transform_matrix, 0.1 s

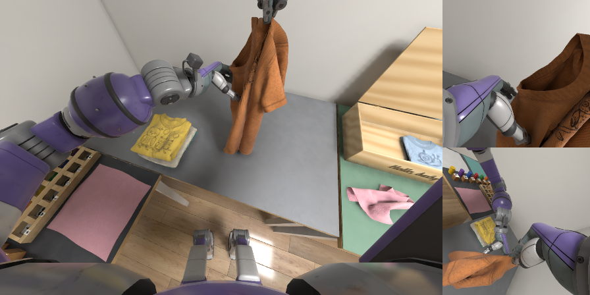R 436 -81 462, 34 -3 -94, 9 100 0, 0, tips 12 45 124, 22 50 126, 3 47 124, -13 47 122. L 490 -52 268, -1 -85 -53, -100 2 0, 85, tips 15 3 124, 21 -97 125, 4 -97 125, -13 -97 122. Base. Head 0 62. Camera 126 0 570, 47 0 -88, 0 -100 0
right matrix: -0.936 0.089 0.339 0.436 0.084 0.996 -0.028 -0.081 -0.341 0.003 -0.940 0.462; gripper: 0.000; thumb: 0.012 0.045 0.124; index: 0.022 0.050 0.126; middle: 0.003 0.047 0.124; ring: -0.013 0.047 0.122
left matrix: -0.007 -1.000 -0.014 0.490 -0.533 0.015 -0.846 -0.052 0.846 0.002 -0.533 0.268; gripper: 0.085; thumb: 0.015 0.003 0.124; index: 0.021 -0.097 0.125; middle: 0.004 -0.097 0.125; ring: -0.013 -0.097 0.122
base: 0.000 0.000 0.000
head: -0.001 1.083

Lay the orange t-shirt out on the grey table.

right matrix: -0.937 0.089 0.339 0.436 0.084 0.996 -0.027 -0.081 -0.340 0.003 -0.940 0.462; thumb: 0.019 0.075 0.107; index: 0.018 0.029 0.116; middle: 0.005 0.039 0.120
left matrix: -0.039 -0.997 -0.066 0.492 -0.525 0.076 -0.848 -0.054 0.851 0.001 -0.526 0.267; thumb: 0.015 0.004 0.124; ring: -0.013 -0.098 0.122
